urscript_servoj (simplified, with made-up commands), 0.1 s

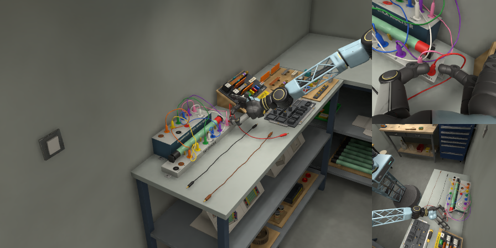R joints 65 81 55 98 -24 -15 26, 893 -237 60, 86 21 -46, 32 -93 18, 17, tips 0 -22 157, 30 123 159, 0 19 160, -30 124 157. Torso joints 606. Base. Camera 131 1331 1099, 47 -71 -52, -86 -51 -7
servoj([1.1385, 1.4117, 0.9640, 1.7111, -0.4249, -0.2566, 0.4485])
rq_move(226)
set_thumb([0.000, -0.022, 0.157])
set_index([0.030, 0.123, 0.159])
set_middle([0.000, 0.019, 0.160])
set_ring([-0.030, 0.124, 0.157])
set_torso([0.606])
set_base([0.000, 0.000, 0.0000])

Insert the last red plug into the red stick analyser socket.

servoj([1.1765, 1.3823, 0.9629, 1.7687, -0.4247, -0.2691, 0.4452])
rq_move(225)
set_thumb([0.000, -0.022, 0.158])
set_index([0.030, 0.125, 0.156])
set_ring([-0.030, 0.125, 0.157])
set_base([0.000, 0.000, 0.0003])
